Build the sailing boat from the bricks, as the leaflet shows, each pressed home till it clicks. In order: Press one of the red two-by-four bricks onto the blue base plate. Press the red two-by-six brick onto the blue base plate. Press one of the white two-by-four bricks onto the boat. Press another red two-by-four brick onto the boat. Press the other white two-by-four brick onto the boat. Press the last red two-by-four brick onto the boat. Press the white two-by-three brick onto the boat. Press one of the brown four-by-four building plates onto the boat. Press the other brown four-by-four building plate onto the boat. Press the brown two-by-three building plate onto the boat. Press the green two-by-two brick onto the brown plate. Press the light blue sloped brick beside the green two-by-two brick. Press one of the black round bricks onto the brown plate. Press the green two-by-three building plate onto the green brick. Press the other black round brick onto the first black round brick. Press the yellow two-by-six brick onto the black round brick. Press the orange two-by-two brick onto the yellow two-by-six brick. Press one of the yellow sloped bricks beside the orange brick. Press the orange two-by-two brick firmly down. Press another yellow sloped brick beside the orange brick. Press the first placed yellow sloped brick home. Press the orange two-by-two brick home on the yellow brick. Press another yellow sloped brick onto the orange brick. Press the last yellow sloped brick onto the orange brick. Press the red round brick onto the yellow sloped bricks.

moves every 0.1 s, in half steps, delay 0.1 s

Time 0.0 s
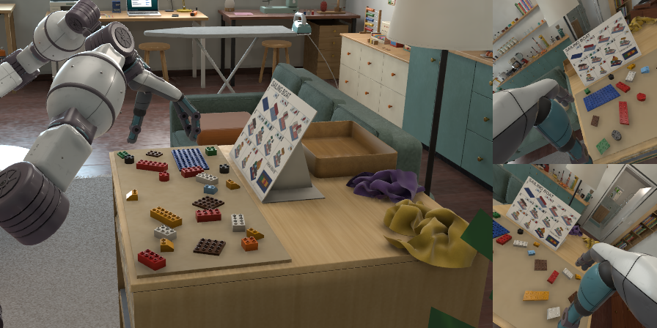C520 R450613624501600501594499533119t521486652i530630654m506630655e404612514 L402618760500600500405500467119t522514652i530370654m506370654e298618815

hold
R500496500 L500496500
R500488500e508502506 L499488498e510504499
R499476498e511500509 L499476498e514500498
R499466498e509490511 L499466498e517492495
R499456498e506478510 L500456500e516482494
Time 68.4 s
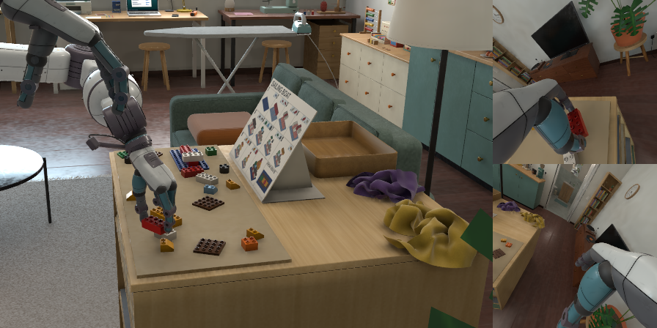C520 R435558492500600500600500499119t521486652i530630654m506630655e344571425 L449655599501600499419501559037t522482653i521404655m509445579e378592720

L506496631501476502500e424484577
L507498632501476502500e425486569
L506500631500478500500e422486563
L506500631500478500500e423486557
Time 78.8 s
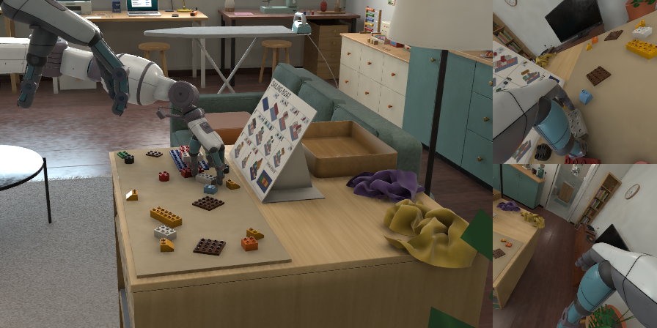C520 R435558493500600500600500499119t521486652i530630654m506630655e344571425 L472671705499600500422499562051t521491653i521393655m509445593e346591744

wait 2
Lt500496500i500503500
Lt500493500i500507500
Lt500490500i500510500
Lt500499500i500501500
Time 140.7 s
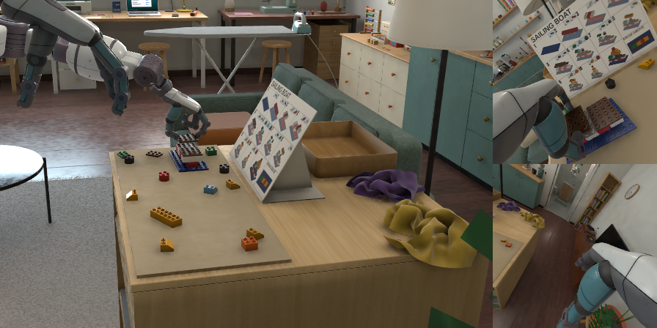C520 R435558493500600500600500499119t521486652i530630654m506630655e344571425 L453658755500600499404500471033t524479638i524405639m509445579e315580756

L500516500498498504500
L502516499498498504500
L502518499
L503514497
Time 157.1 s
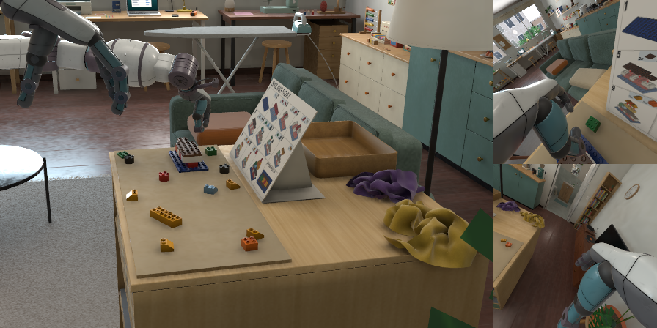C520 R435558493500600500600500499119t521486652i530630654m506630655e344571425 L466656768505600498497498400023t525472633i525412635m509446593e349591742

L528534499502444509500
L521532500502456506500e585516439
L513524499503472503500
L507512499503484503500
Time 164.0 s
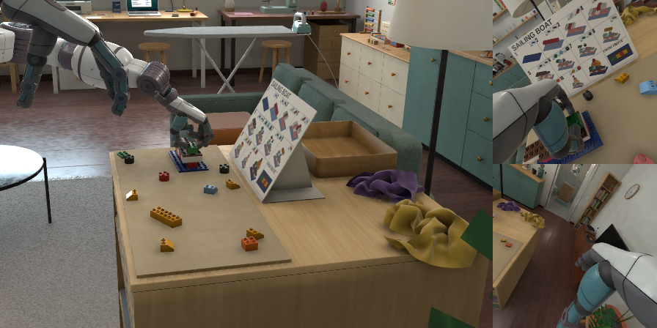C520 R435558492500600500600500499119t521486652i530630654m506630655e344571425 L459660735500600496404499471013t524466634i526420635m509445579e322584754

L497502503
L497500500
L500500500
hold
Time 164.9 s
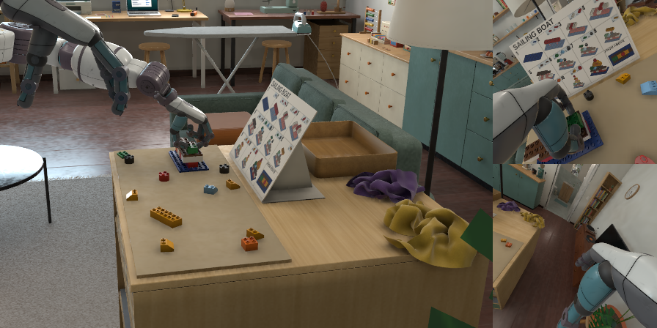C520 R435558493500600500600500499119t521486652i530630654m506630655e344571425 L459661735500600495404499470013t525466634i526420635m509445579e322584754

hold
L498504501
L498508501
L498512501
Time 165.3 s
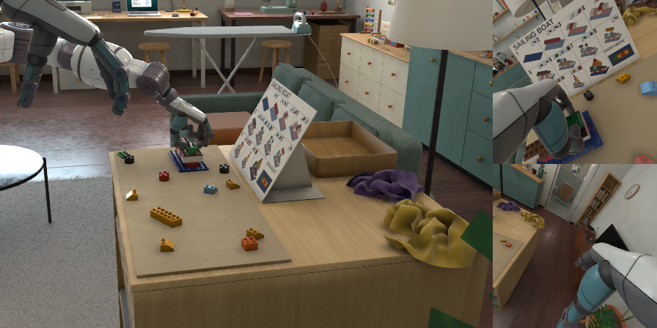C520 R435558492500600500600500499119t521486652i530630654m506630655e344571425 L459661735501600495404499470013t525466634i526420635m509445579e322584754

L498518501
L497522503
L497524503
hold
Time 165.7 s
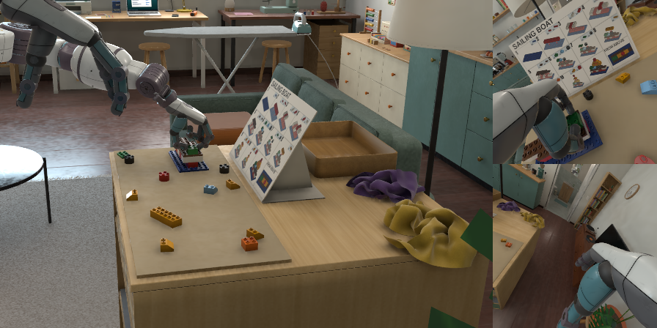C520 R434558492500600500600500499119t521486652i530630654m506630655e344571425 L459662735501600495404500471013t525466633i526420635m509445579e322584754

hold
L498512501
L498506501
hold
L498506501
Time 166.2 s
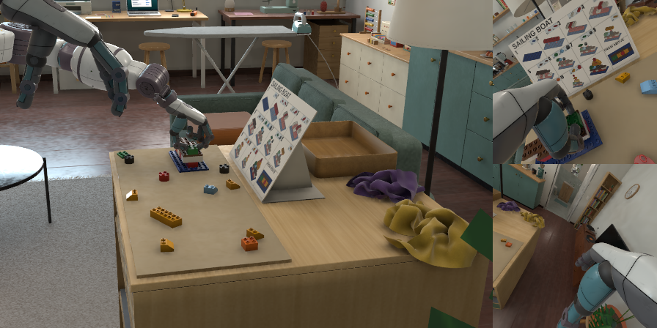C520 R435558492500600500600500499119t521486652i530630654m506630655e344571425 L459662735501600495404499471013t525466633i526420635m509445579e322584754

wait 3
L498504501t500493498i501509497
Lt500499500i500501500
L500502500t500501500i500499500
L500500500
L501494502t500502500i500499500
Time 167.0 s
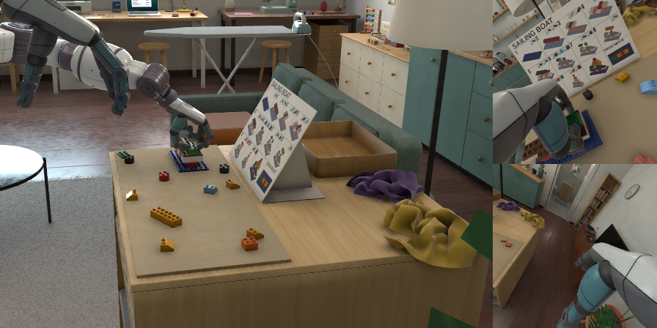C520 R435558493500600500600500499119t521486652i530630654m506630655e344571425 L459662735500600495404499470014t525466633i526418636m509445579e322584754

L501486502t500502500i500499500
L502464499t500505500i499495500m500500501
L502446493500502500500i499494499m500501507
L509440476500508500500
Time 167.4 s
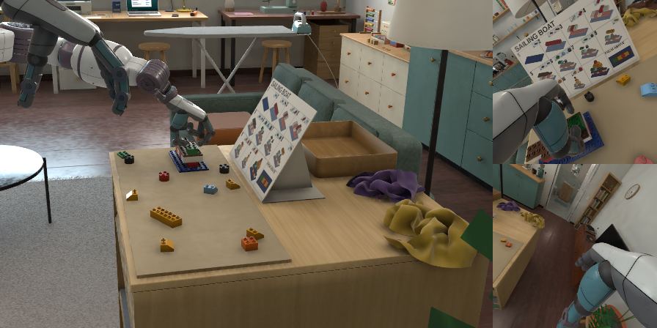C520 R435558493500600500600500499119t521486652i530630654m506630655e344571425 L459655735501600495404499471021t525471633i525414635m509445581e321583754

L514450456501518502500i500498500m500500507e516490497
L526470427501528502500m500500507e535498491
L535488406503538500500m500500507e546506486
L541504389503544500500e559518480
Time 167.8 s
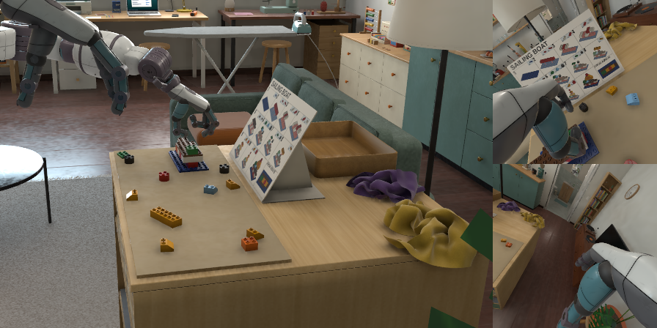C520 R434558493500600500600500499119t521486652i530630654m506630655e344571425 L463648722500600496401499488022t524472633i525412635m509446591e327583753

L543512385503546500500e564522476
L542532384503546500500e568526472
L538548389502544499500e566528469
L533558404502538499500e559530470
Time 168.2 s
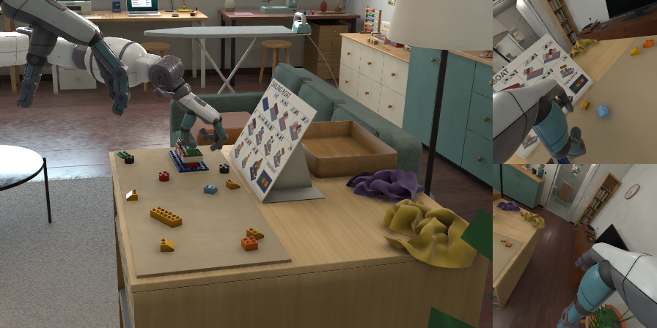C520 R435558493500600500600500499119t521486652i530630654m506630655e344571425 L471654699499600499402499520022t524472633i525412635m509446593e340588747

L525556425502530499500e546528473
L514544453500520497500
L509522476499510498500
L502508493
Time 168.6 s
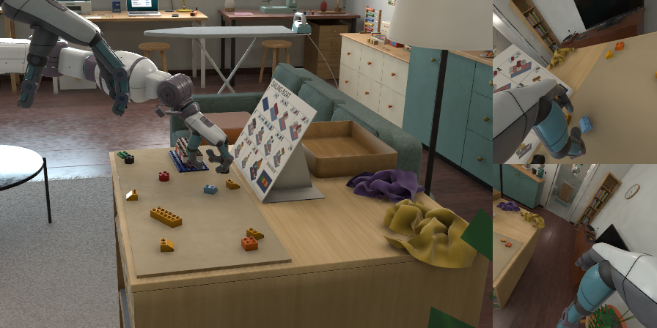C520 R435558493500600500600500499119t521486652i530630654m506630655e344571425 L475662688500600500406500535022t525472633i525412635m509446593e347592743

hold
hold
hold
L502506499
L503512497
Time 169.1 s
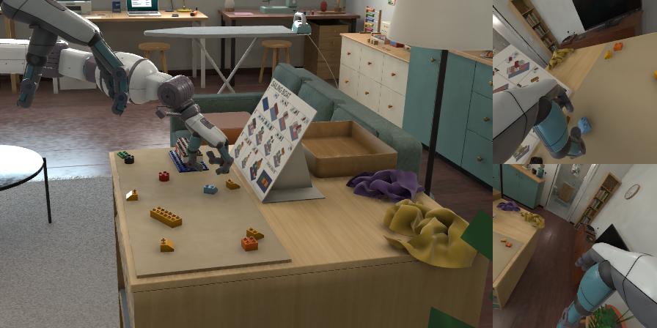C520 R435558493500600500600500499119t521486652i530630654m506630655e344571425 L475662688500600500406500535022t525472633i525412635m509446593e347592743

L503528492
L504540489502500499500
L502548490
L502546496
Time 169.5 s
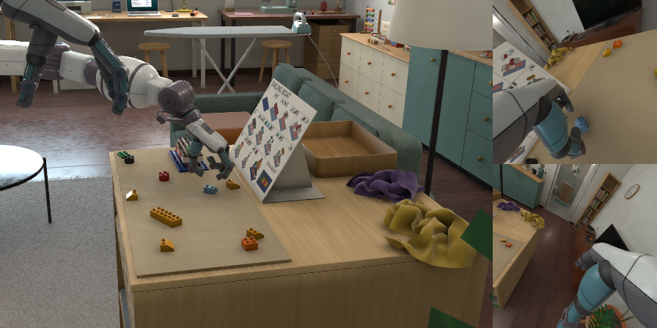C520 R435558493500600500600500499119t521486652i530630654m506630655e344571425 L476668686500600500406500535022t525472633i525412635m509446593e349595742

L500534500
L501520502
hold
hold
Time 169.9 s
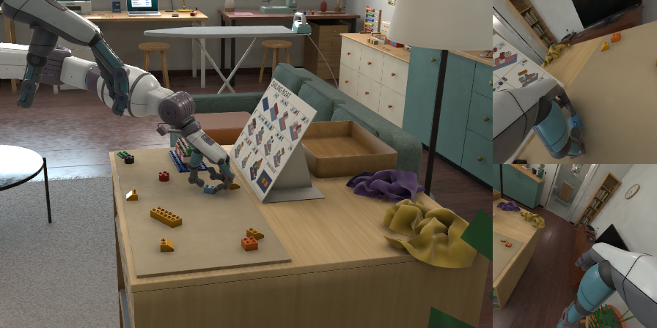C520 R435558493500600500600500499119t521486652i530630654m506630655e344571425 L476674686500600500406500535022t525472633i525412635m509446593e349597741

hold
Lt500498500i500502500
Lt500495500i501505500
Lt500492500i501508500
L500500503t500490500i501510500
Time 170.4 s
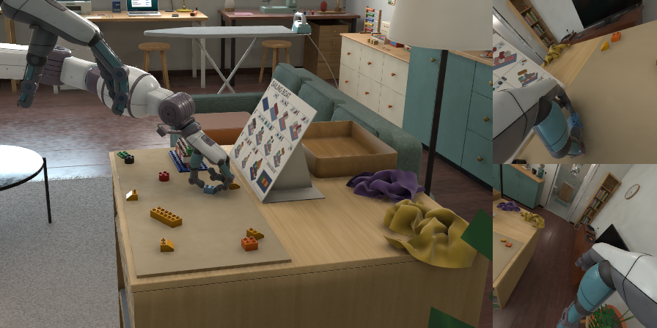C520 R435558493500600500600500499119t521486652i530630654m506630655e344571425 L476674686500600500406500535018t525469633i526415635m509446593e349597741

Li500505500
Lt500502499i500502498
Lt500497496i501508495m500500497
Lt501491494i503513493m500501496
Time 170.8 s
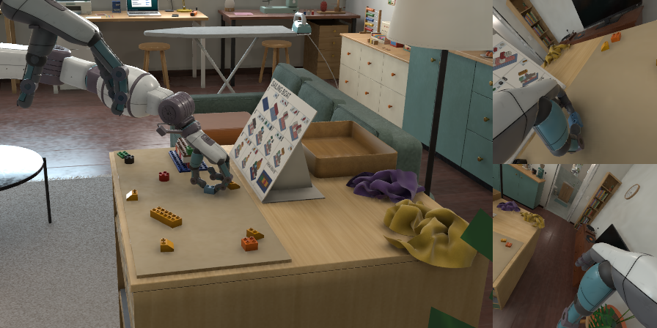C520 R435558492500600500600500499119t521486652i530630654m506630655e344571425 L476674686500600500406500535014t524467634i526419635m509446593e349597741

L502502499t501488495i502512495m500500496
Lt501486495i503515494m500500496
Lm500500496
L500496500m500500496
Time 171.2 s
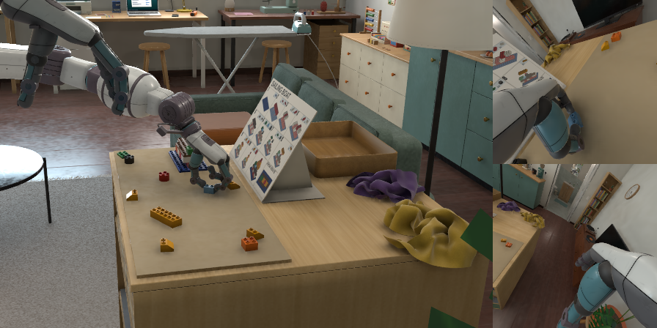C520 R435558493500600500600500499119t521486652i530630654m506630655e344571425 L476674686500600500406500535013t525466633i527420635m509446587e349597741

L498488501m500500496
L493464514500494500500e486480512
L488438532500488500500t501486494m500500496e477468520
L479416561499480498500e457458530
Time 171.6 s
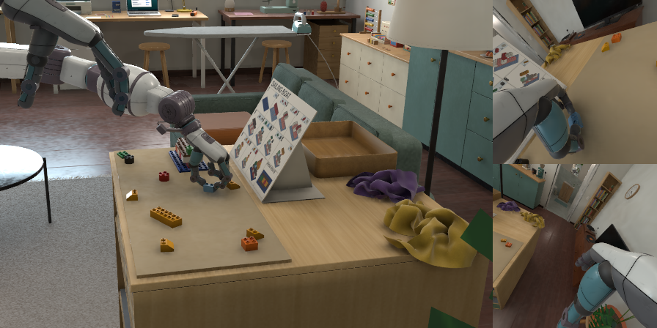C520 R435558493500600500600500499119t521486652i530630654m506630655e344571425 L475670688500600500405500532012t525466633i527420635m509446582e347594743

L469410583499474498500
L462418608499466498500m500499498
L457442618498462501500
L456470623498460501500
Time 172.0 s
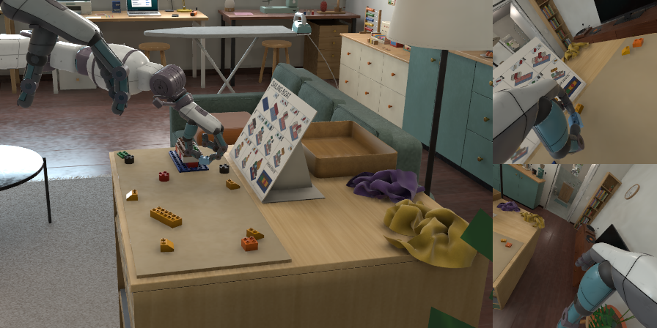C520 R435558493500600500600500499119t521486652i530630654m506630655e344571425 L469653705501600500401501513013t525466633i527420635m509445579e334586750

L458488622500462500500
L457504620501462502500
L460506615500464500500
L465508597500468500500
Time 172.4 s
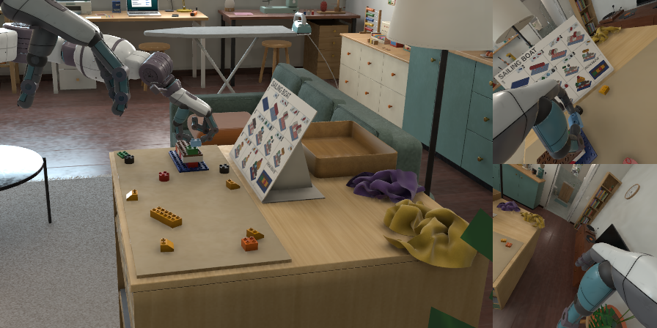C520 R435558493500600500600500499119t521486652i530630654m506630655e344571425 L461651729501600499401501487013t525466633i527420635m509445579e321583754

L472510578502474499500
L483508547502484499500
L491506524503492500500
L498502507
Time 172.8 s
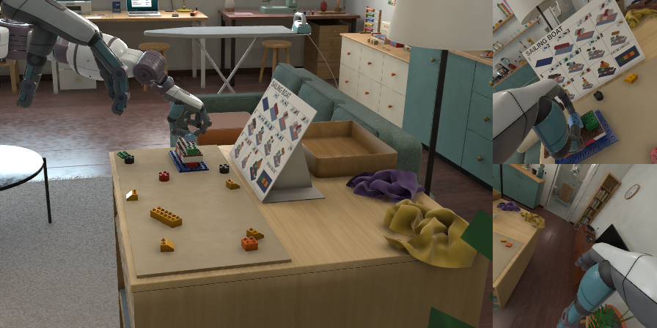C520 R435558493500600500600500499119t521486652i530630654m506630655e344571425 L456653743502600499404502471013t525466633i527420635m509445578e317581756

hold
L500500500500500500500
hold
hold
L503506500500498503500
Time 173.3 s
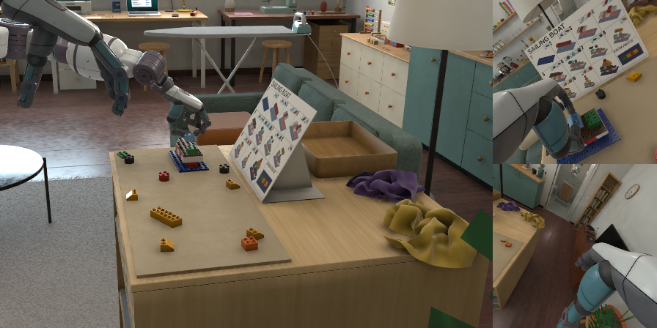C520 R435558493500600500600500499119t521486652i530630654m506630655e344571425 L456653744502600500404501471013t525466633i527420635m509445578e317581756

L504516499500496506500
L506526498498496507500e520502496
L504530499498498507500
L503526497
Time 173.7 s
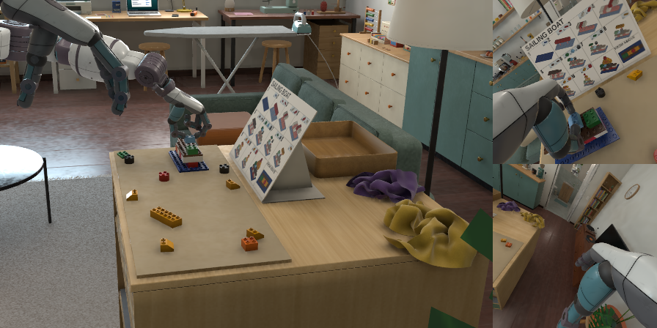C520 R435558493500600500600500499119t521486652i530630654m506630655e344571425 L456657744498600499405498469013t525466633i527420635m509445578e320582755

L502522496
L500516497
L500510497
hold
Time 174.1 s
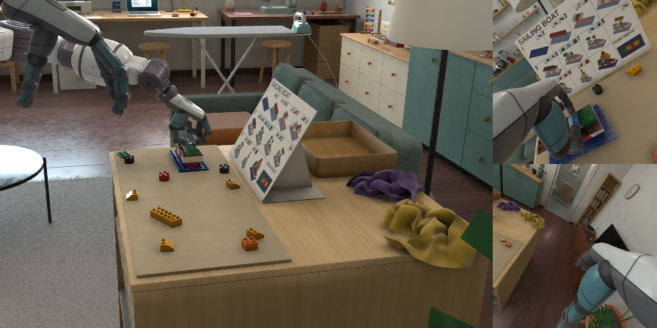C520 R435558493500600500600500499119t521486652i530630654m506630655e344571425 L457660743497600499405496469013t525466633i527420635m509445578e321583755

hold
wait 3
L500502500500498500500
L500502497
hold
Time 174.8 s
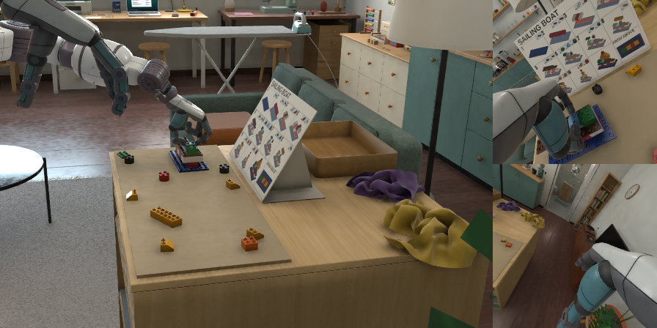C520 R435558493500600500600500499119t521486652i530630654m506630655e344571425 L456661743497600499405497468013t524466633i527420635m509445578e321583755

L503502497t502486494m500499500
L502500499
L499502498
L496502498
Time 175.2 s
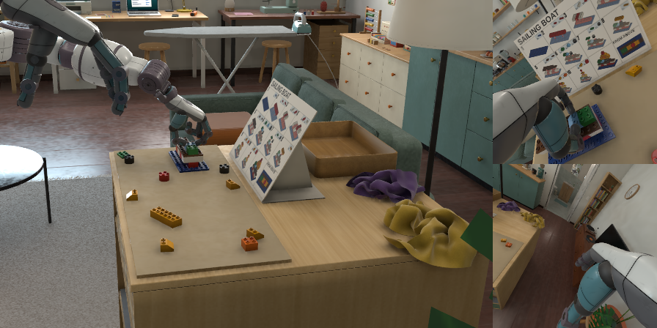C520 R435558493500600500600500499119t521486652i530630654m506630655e344571425 L457661742497600499405497468013t525466633i527420635m509444578e321583754

L494502500
L497504500
L500508503
L500514503
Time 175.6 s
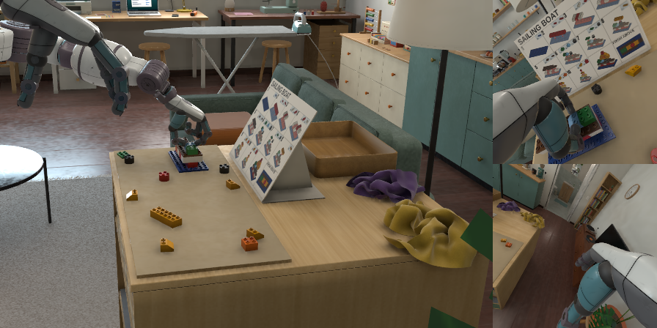C520 R435558492500600500600500499119t521486652i530630654m506630655e344571425 L456661742497600499405497468013t525466633i527420635m509444578e321583755

L498520504
L497526505
L497528505
hold
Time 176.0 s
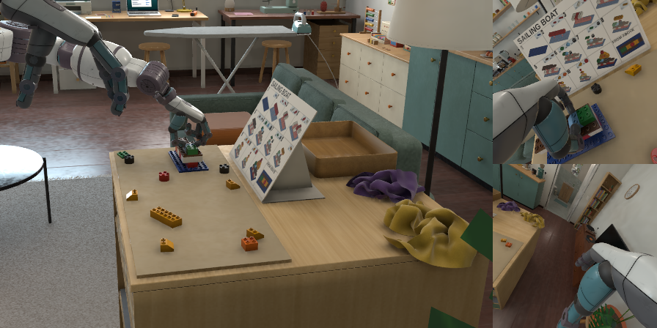C520 R434558492500600500600500499119t521486652i530630654m506630655e344571425 L456662742498600499405497468013t525466632i527419635m509444578e321583755

hold
L498516504
L500508503
hold
L500508503
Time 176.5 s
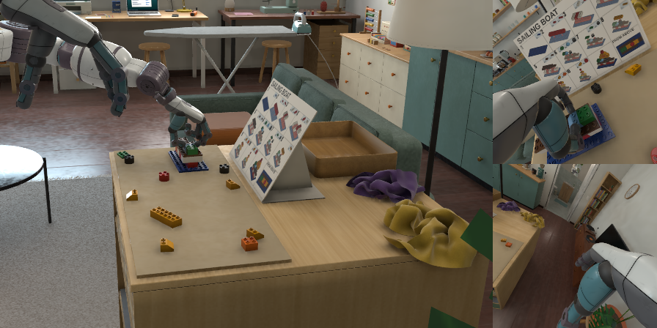C520 R435558492500600500600500499119t521486652i530630654m506630655e344571425 L456662742497600499405497468013t525465632i527419635m509444578e321583755

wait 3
L500506503t500493498i500508497
L500504503t500499500i500501500
L500502503t500501500i500499500
L500500503
L500496503t500502500i500499500
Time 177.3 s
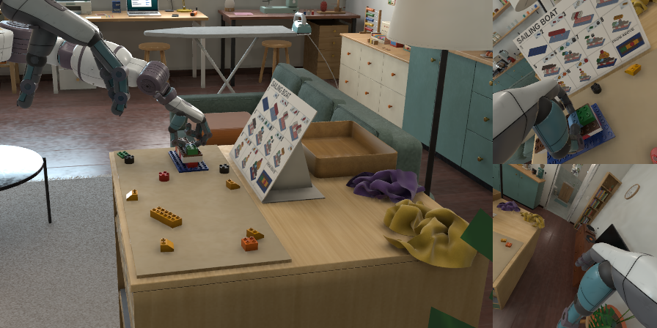C520 R435558492500600500600500499119t521486652i530630654m506630655e344571425 L456662742497600499405497468014t525466633i527418635m509444578e321583755

L498486501t500502500i500499500
L497464500500498500500t500506501i500495500m500500501
L493446498500496500500t500504501i499494500m500501506
L476440500500490500500t499503500m500500507
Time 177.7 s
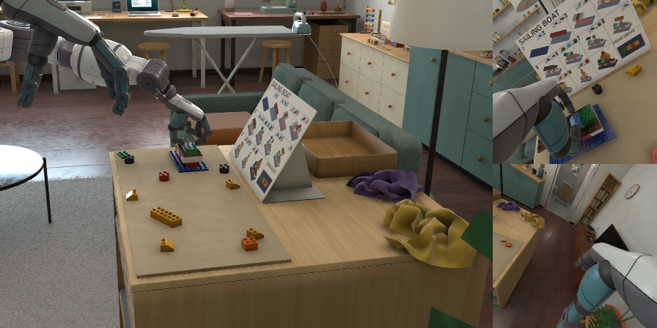C520 R435558493500600500600500499119t521486652i530630654m506630655e344571425 L456657743497600499406497467020t525470633i527415635m509444579e319582755

L453450501500484500500m500500507
L422466502500472497500i499500500m500500507
L398486502500464497500m500501506
L378502503502458499500m500501505
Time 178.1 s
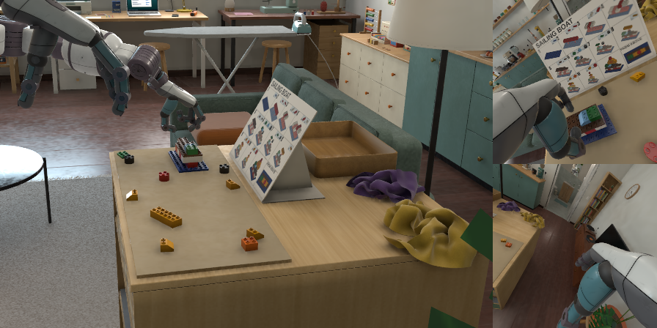C520 R435558493500600500600500499119t521486652i530630654m506630655e344571425 L445648743499600499411498454023t524472633i525412635m509445589e307577758

L372514503500454500500
L372532503501454502500
L379552502501456502500
L398562502501462502500e455486500
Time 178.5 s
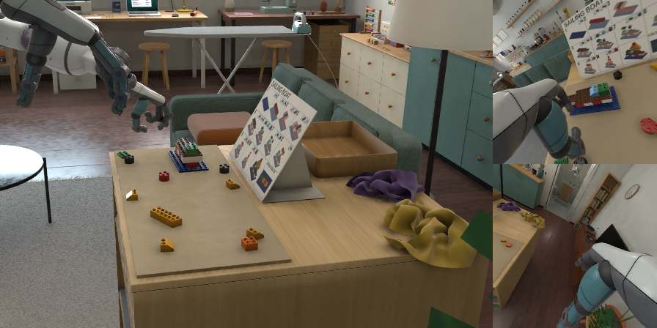C520 R434558493500600500600500499119t521486652i530630654m506630655e344571425 L420652744500600499429500429023t524472633i525412635m509446593e291570758

L419562502501470502500
L449544502501480502500
L472530501
L492510499
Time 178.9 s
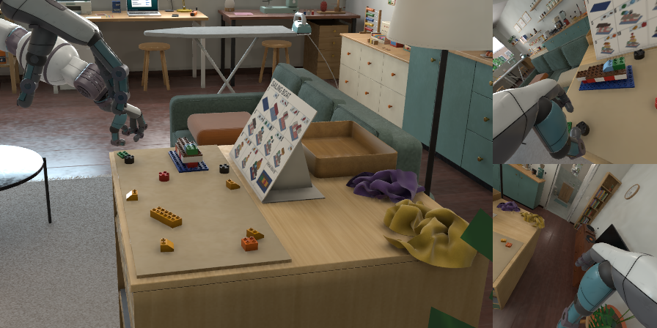C520 R435558493500600500600500499119t521486652i530630654m506630655e344571425 L405662744501600500444501417023t524472633i525412635m509446593e286568758

hold
L500500500
hold
hold
L501506502
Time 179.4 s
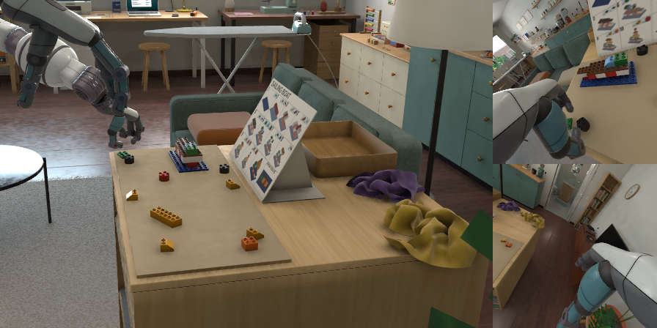C520 R435558493500600500600500499119t521486652i530630654m506630655e344571425 L405663744500600500444500417023t524472633i525412635m509446593e286569758

L503512500
L505526503
L510538505500502500500
L507548505
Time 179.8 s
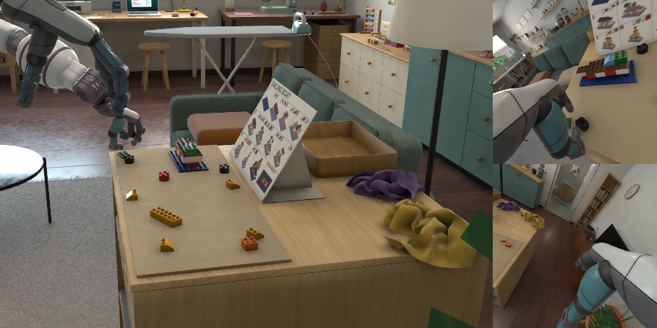C520 R435558493500600500600500499119t521486652i530630654m506630655e344571425 L406666744500600500444500417023t524472633i525412635m509446593e288570758

L504546502500502500500
L501532502
L500518500
L499508498
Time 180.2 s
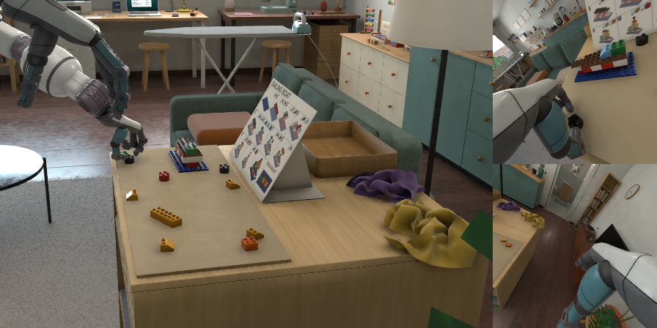C520 R435558493500600500600500499119t521486652i530630654m506630655e344571425 L407674745500600500443500418023t524472633i525412635m509446593e291571759

hold
hold
hold
Lt500497501i500504500
Lt500493501i501507500
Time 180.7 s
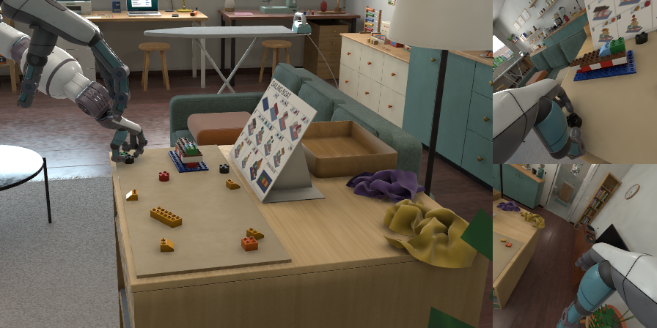C520 R435558493500600500600500499119t521486652i530630654m506630655e344571425 L406675745500600500443500418022t524471633i525413635m509446593e291571759

Lt500490500i501510500
Lt500490500i501505500
Lt500502499i500502499
Lt501497497i501507496m500500497
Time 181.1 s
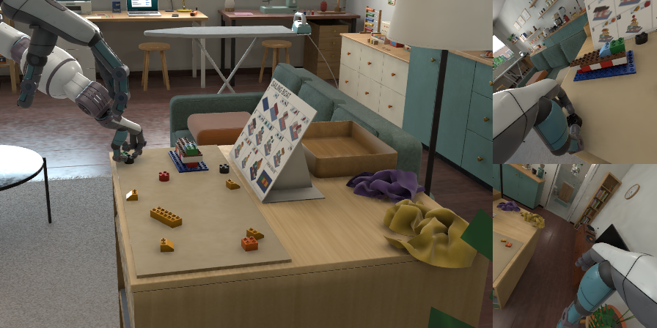C520 R435558493500600500600500499119t521486652i530630654m506630655e344571425 L406675745500600500443500418013t524465634i526418636m509446593e291571758

Lt501492495i502513494m500501496
Lt501488495i502513494m500500496
Lt501485494i502515494m500500496
Li503515494m500500496
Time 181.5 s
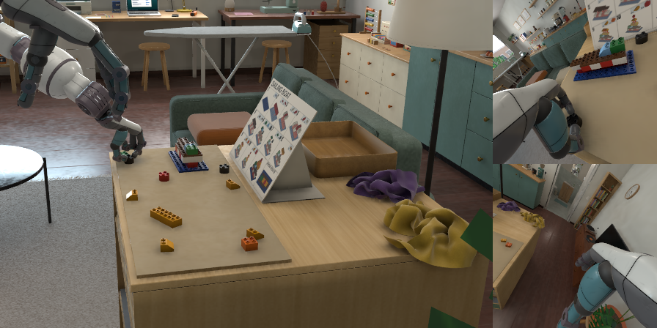C520 R435558493500600500600500499119t521486652i530630654m506630655e344571425 L406675745500600500443500418013t524466633i526420635m509446588e291571759

L500498500m500500496
L501492502t501490496i502512495m500500496
L508474503500504500500t501494498i501508497m500500496
L522450504500510500500m500500496
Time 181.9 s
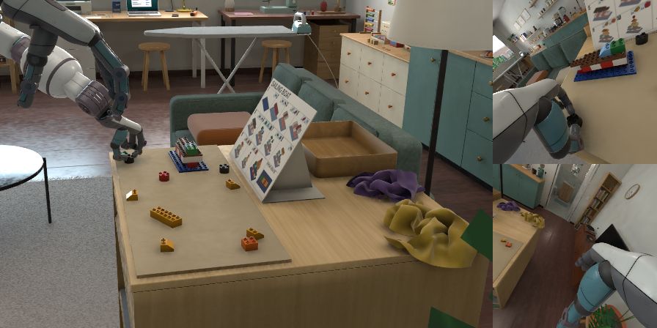C520 R435558493500600500600500499119t521486652i530630654m506630655e344571425 L407673745500600500442500418012t525466633i526420635m509446582e291571758

L546430510500518500500t500494498
L574418515500530500500m500499498
L599424522499540498500
L615442525499546498500
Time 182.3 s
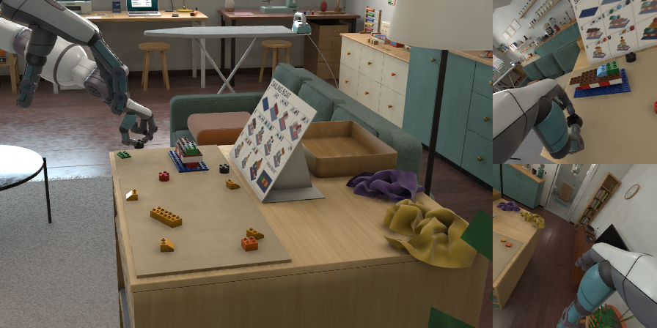C520 R434558492500600500600500499119t521486652i530630654m506630655e344571425 L420658748500600500428500431013t524466634i526420636m509445579e292571758

L620468528499548498500t500492497i501510496m500499499
L622486526500548497500t501490496i502511495
L609496524500544497500t501489495i502513494
L591500519500538497500t501487495i502514494
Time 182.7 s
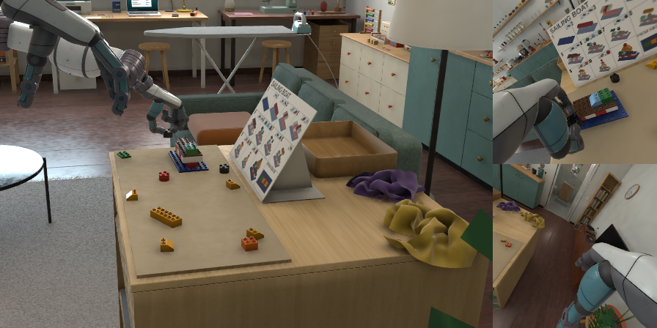C520 R435558493500600500600500499119t521486652i530630654m506630655e344571425 L441654752500600500411500454013t524466634i526420636m509444578e302575758

L563500514500526497500t501486494i503515493
L536502508500514497500
L514502504500506497500
L504502502
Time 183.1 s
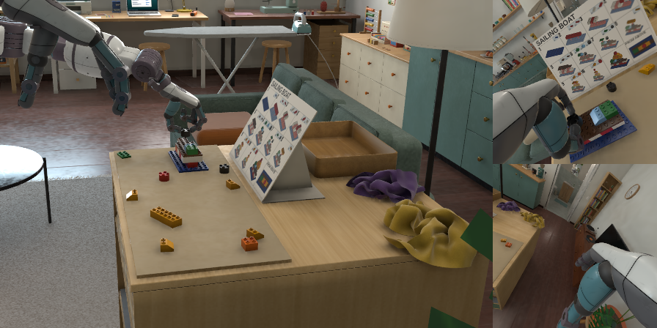C520 R435558493500600500600500499119t521486652i530630654m506630655e344571425 L453653754501600499405501470013t524466633i527421636m509444578e313580756

hold
hold
hold
L500508500
L500514500501502502500
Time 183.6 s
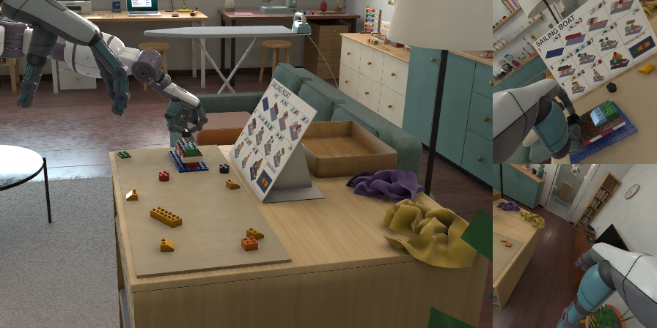C520 R435558493500600500600500499119t521486652i530630654m506630655e344571425 L453654754501600499405501470013t524466633i527421636m509444578e313580756

L502524499
L503528500e514500498
L503528500
L501520502500500500500
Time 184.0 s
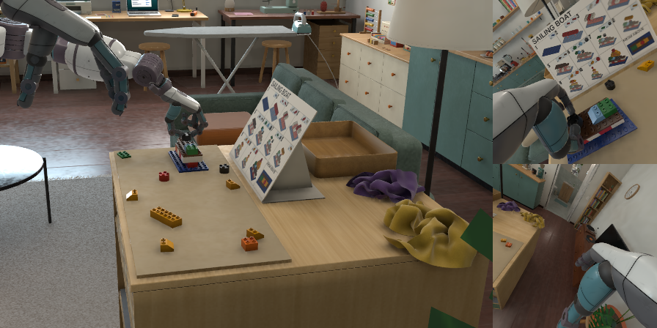C520 R435558493500600500600500499119t521486652i530630654m506630655e344571425 L453659754500600500404500471013t524466633i527421636m509444578e315580756

L499516498
L500510500
L500504500
hold
